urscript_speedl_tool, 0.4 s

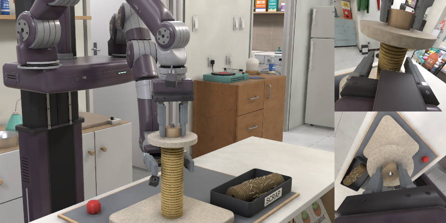R 14 257 1015, 1 100 0, -99 1 -15, 39. L 15 349 1011, 26 1 -96, -96 0 -26, 80. Base. Camera 508, 0 20 98, 100 0 0

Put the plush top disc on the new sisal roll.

speedl(in_tool([0.001, -0.001, 0.007, 0.00, 0.00, 0.00]), a=5) # right
rq_move(180) # right
speedl(in_tool([0.000, 0.000, 0.000, 0.00, 0.00, 0.00]), a=5) # left
rq_move(39) # left
set_base([0.000, 0.000, 0.000])
